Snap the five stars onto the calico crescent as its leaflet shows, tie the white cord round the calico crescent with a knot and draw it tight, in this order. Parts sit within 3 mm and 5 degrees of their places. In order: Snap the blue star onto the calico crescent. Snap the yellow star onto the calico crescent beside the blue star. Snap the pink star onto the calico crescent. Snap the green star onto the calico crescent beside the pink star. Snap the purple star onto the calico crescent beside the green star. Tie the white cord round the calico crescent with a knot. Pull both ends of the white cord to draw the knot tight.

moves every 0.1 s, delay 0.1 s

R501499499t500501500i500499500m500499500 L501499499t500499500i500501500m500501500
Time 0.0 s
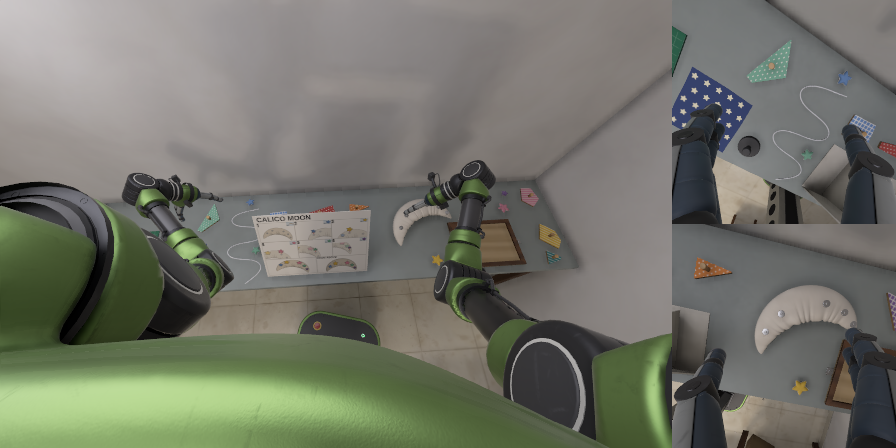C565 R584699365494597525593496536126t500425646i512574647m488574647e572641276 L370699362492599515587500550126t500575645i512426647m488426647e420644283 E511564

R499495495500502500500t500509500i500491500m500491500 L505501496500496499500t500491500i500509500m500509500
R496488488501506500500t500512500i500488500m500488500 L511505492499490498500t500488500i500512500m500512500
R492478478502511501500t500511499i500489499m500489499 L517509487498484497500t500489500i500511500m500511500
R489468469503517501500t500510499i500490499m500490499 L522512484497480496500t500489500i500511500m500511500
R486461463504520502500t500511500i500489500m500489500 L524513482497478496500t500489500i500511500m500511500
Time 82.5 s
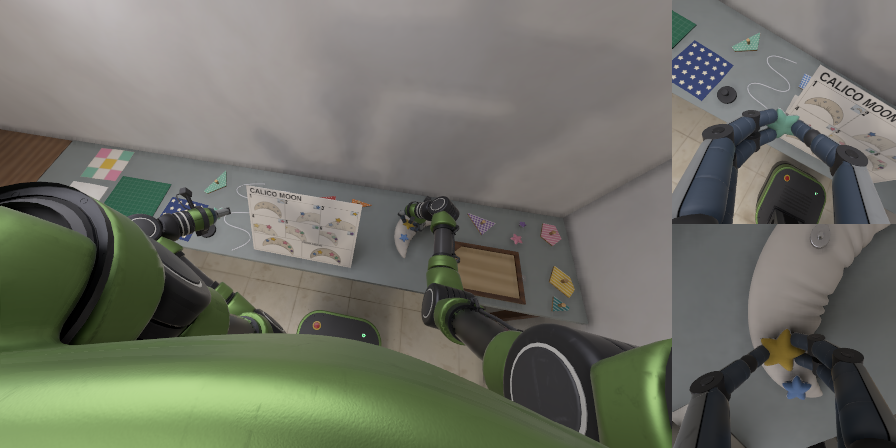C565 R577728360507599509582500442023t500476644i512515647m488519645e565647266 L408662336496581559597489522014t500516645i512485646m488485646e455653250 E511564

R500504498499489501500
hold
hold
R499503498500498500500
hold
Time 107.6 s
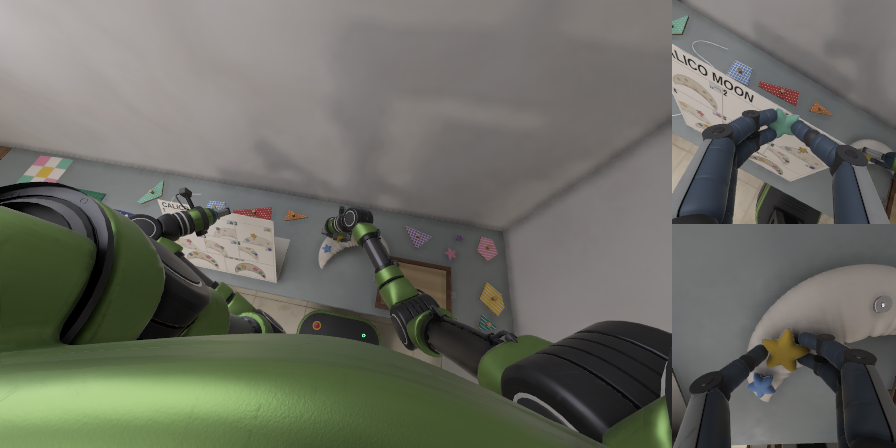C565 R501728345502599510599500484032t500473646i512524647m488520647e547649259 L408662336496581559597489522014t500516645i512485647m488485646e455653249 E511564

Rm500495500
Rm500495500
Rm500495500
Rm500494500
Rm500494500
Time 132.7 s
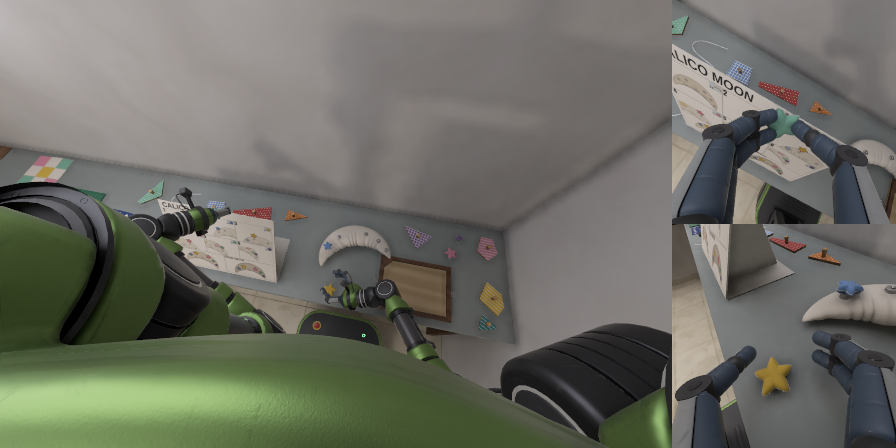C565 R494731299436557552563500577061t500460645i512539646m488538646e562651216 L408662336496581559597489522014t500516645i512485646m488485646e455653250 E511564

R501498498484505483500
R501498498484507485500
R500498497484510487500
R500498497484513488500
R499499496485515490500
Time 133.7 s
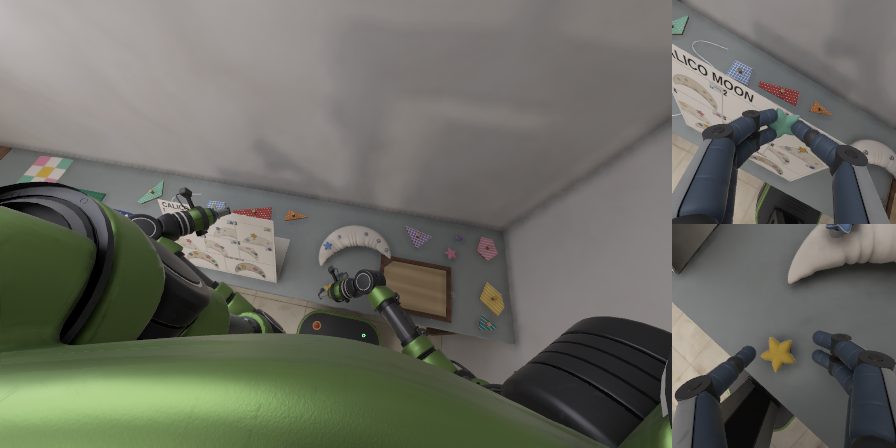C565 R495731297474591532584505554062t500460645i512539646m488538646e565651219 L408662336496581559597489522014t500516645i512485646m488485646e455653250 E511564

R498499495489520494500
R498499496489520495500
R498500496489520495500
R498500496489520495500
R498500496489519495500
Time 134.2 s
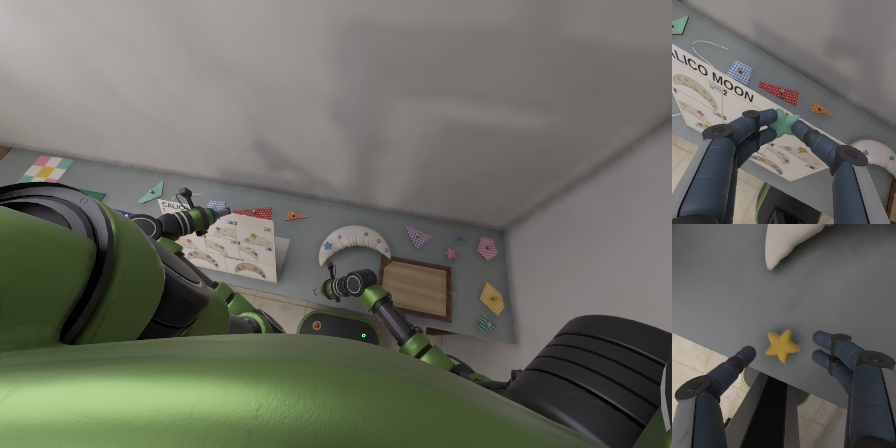C565 R495731295490597522596504527062t500460645i512539646m488538646e566652221 L408662336496581559597489522014t500516645i512485646m488485646e455653250 E511564

R498499496490517495500
R499499497493512496500
hold
hold
hold
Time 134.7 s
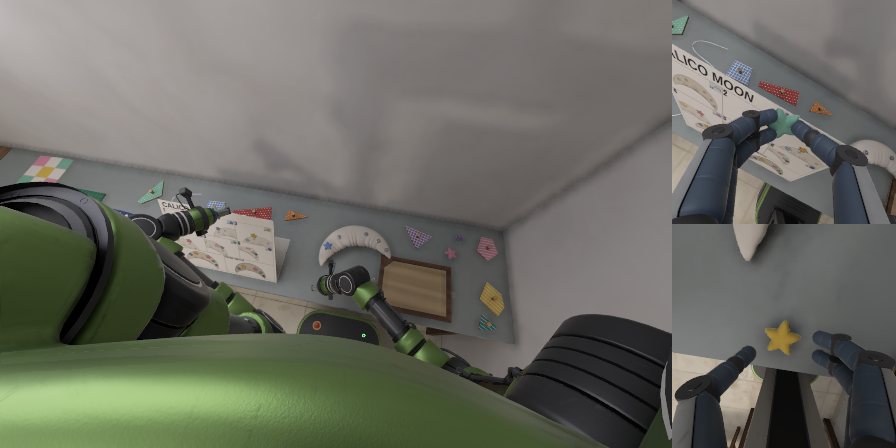C565 R494731294499599511600500506062t500460645i512539646m488538646e564652224 L408662336496581559597489522014t500516645i512485646m488485646e455653250 E511564

hold
R499496507499504500500t500496500i500504500m500505500
R497492517498508501500t500489500i500511500m500511500
R494486530497514501500
R492483539496517501500m500507500
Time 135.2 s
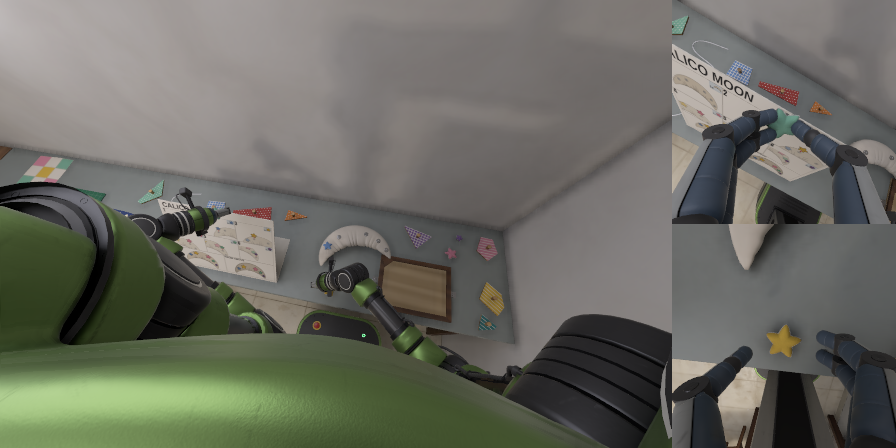C565 R493730297500600509600500500075t500454645i512546647m488545647e563652225 L408662336496581559597489522014t500516645i512485646m488485646e455653250 E511564

R490483547496520501500
R490487551495521500500
R490494553495520500500
R490500553496518500500
R492503544497515501500
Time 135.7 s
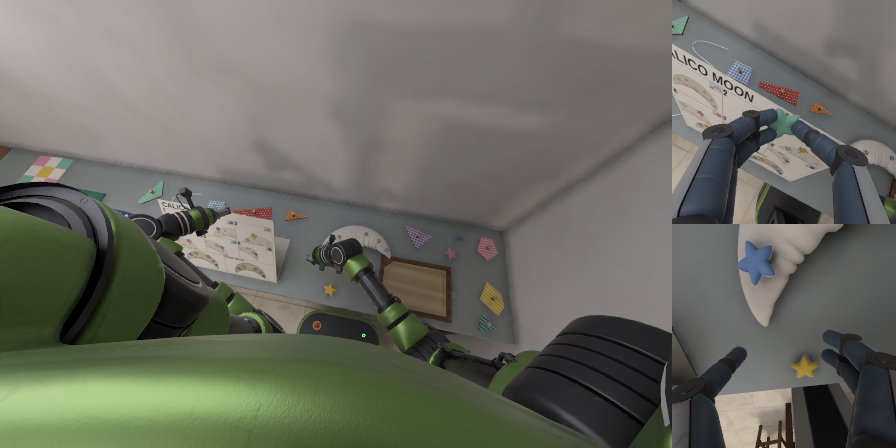C565 R490725316501600502596500473083t500449645i512550646m488549647e554653237 L408662336496581559597489522014t500516645i512485646m488485646e455653249 E511564

R494503533499511501500
R497502518
R498500508500503500500
hold
R500499500
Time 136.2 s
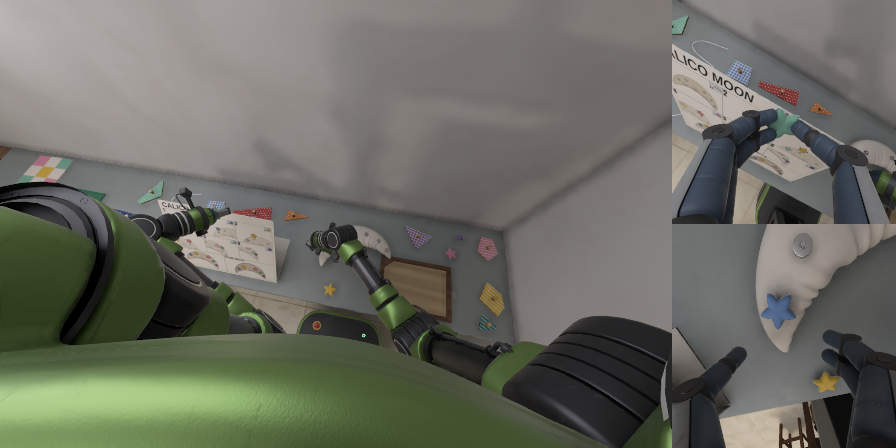C565 R487726327500600500592500461083t500449645i512550646m488550647e548652248 L408662336496581559597489522014t500516645i512485646m488485646e455653249 E511564

hold
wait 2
R503505502501502500500
R506511505501504500500
R508517508500506500500
R508520508500506500500
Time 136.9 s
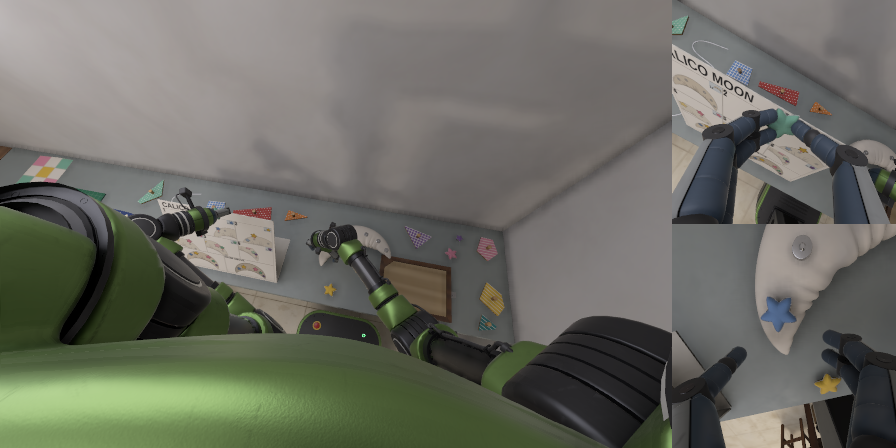C565 R488728328500600500592500460083t500449645i512550646m488550647e547652249 L408662336496581559597489522014t500516645i512485646m488485646e455653249 E511564

R506521506500505500500
R504522502
R501520500
R501517499
R501511499
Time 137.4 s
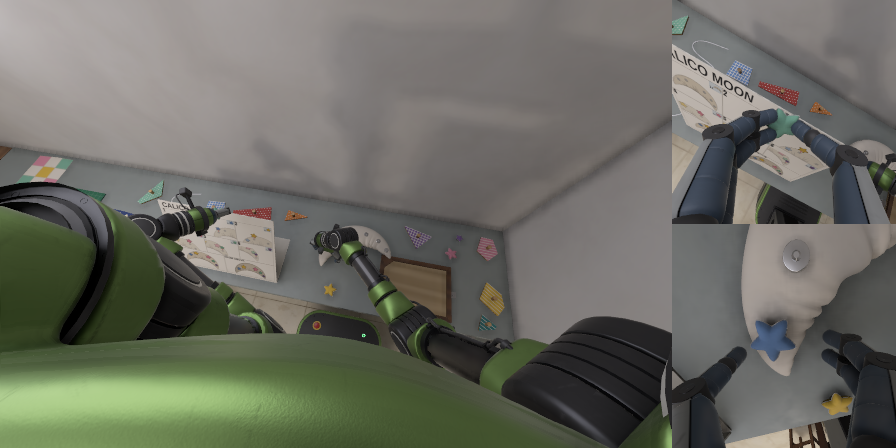C565 R490736330500600500589499454083t500449645i512550646m488550647e546651252 L408662336496581559597489522014t500516645i512485646m488485646e455653249 E511564

R501506499
hold
hold
hold
Rt500505500i500495500m500496500
Rm500495500
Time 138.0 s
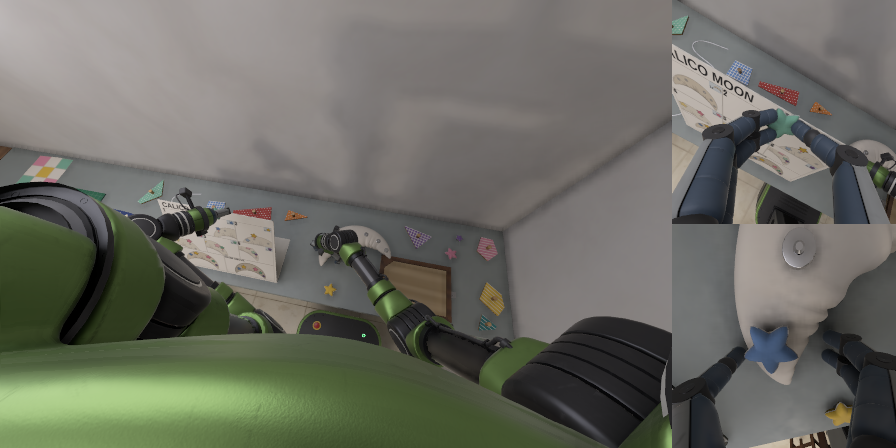C565 R490739330500600500589500454083t500449645i512550646m488549647e545651253 L408662336496581559597489522014t500516645i512485646m488485646e455653249 E511564

Rt500505500i500495500m500495500
Rt500505500i500495500m500495500
Rt500505500i500495500m500495500
Rt500505500i500495500m500495500
Rt500505500i500495500m500495500
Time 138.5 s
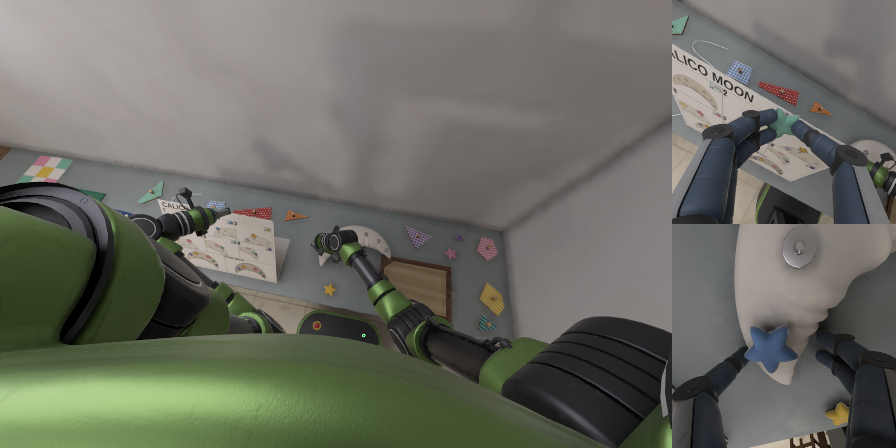C565 R490739330500600500589500454067t500458645i512542646m488542647e545651253 L408662336496581559597489522014t500516645i512485646m488485646e455653249 E511564

Rt500505500i500495500m500495500
Rt500500501i500495500m500495500
Rt500499500i500495500m500495500
Rt500498500i500495500m500495500
Ri500495500m500495500
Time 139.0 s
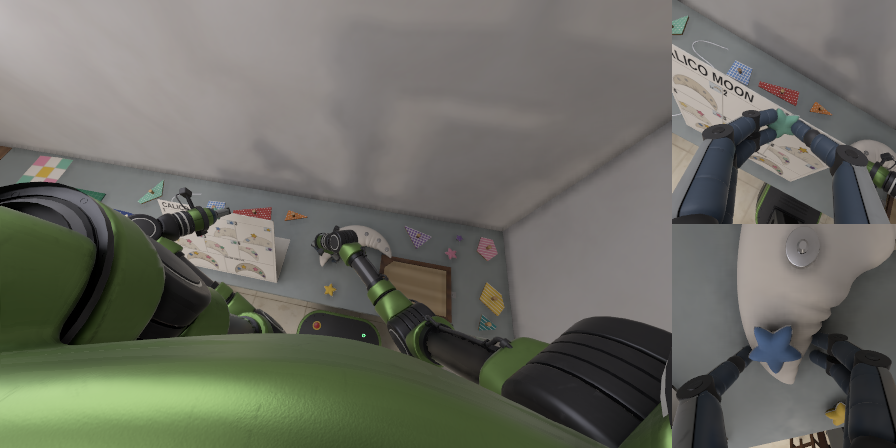C565 R490739330500600500589500454058t500460646i512535646m488535647e545651253 L408662336496581559597489522014t500516645i512485646m488485646e455653249 E511564

Ri500495500m500495500
Ri500495500m500495500
Ri500495500m500495500
Ri500501500m500495500
Rm500495500
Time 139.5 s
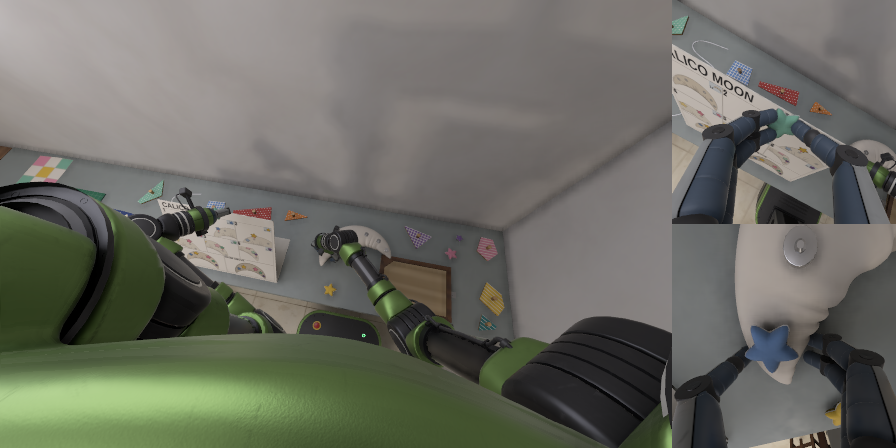C565 R490739330500600500589500454053t500459646i512530647m488528647e545651253 L408662336496581559597489522014t500516645i512485646m488485646e455653249 E511564

Rm500495500
Rm500495500
Rm500495500
Rm500495500
Rt500503500i500498500m500498500
Rt500510499i500493499m500494498
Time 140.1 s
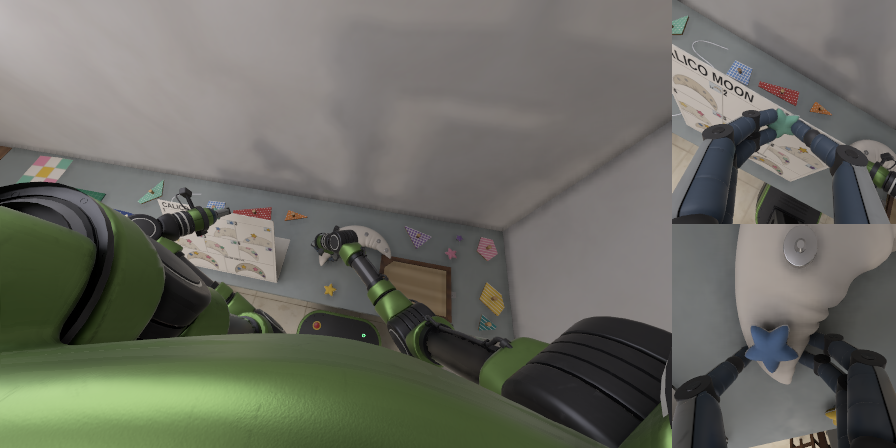C565 R490739330500600500589500454051t500459646i512532647m488521647e545651253 L408662336496581559597489522014t500516645i512485646m488485646e455653249 E511564

Rt500516497i500488497m500490496
Rt500517496i500488497m500488495
Rt500518496i500487497m500486495
Rt500517497m500486496
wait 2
R494499503
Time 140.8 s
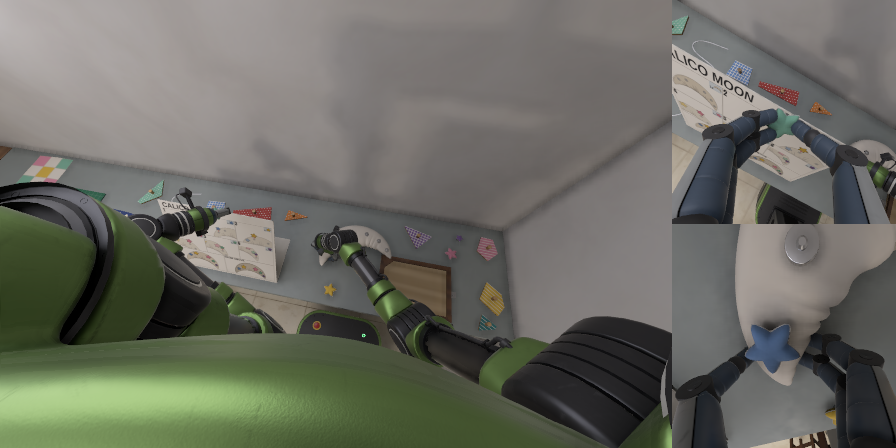C565 R490739330501600500589499454045t500462645i512529646m488520646e545651253 L408662336496581559597489522014t500516645i512485646m488485646e455653249 E511564

R488499507
R482499510
R480499511500501501500
R480499511500503501500
R480499511501505500500
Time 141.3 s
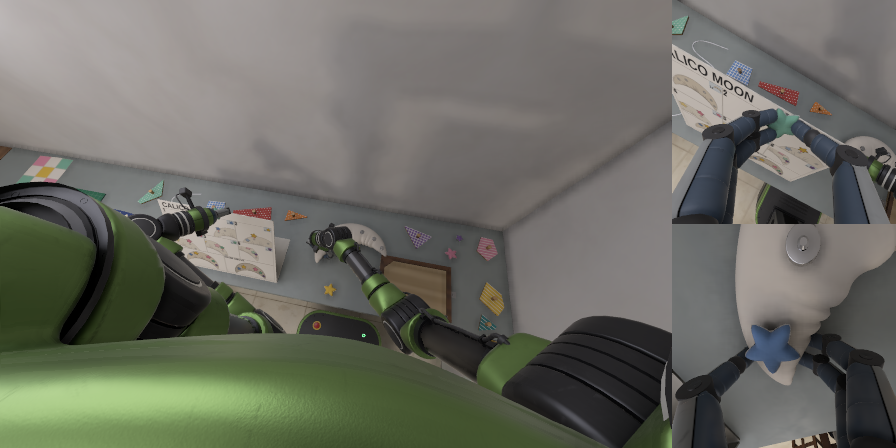C565 R484740334500600499589499454045t500462645i512529646m488520646e542649258 L408662336496581559597489522014t500516645i512485646m488485646e455653249 E511564

R481499510501507500500
R482499509501509500500
R483499508500511501500
R484498508500513501500
R487499508500516500500
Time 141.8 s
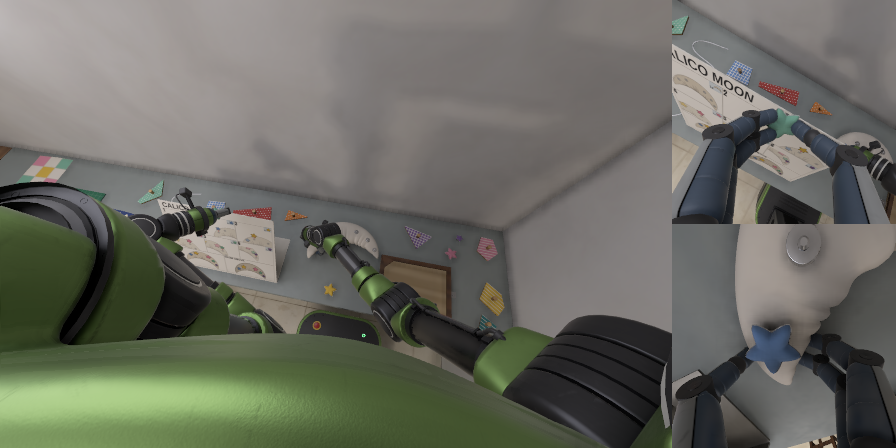C565 R477739338500600500583500444045t500462645i512529646m488520646e536646264 L409662336496581559597489522014t500516645i512485646m488485646e455653249 E511564

R490499508501517500500
R494499504501513500500
R497499502
hold
hold
